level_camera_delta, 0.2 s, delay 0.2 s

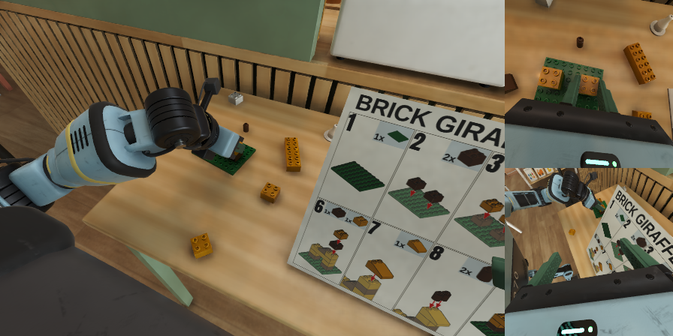R 204 161 94, -64 57 51, 63 0 78, 110. L -45 392 404, 36 77 53, 83 1 -56, 31. Base. Camera 436, 0 76 65, 100 0 0

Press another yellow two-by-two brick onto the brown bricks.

R500500501500500500500 L500512500499500501470 B500500500
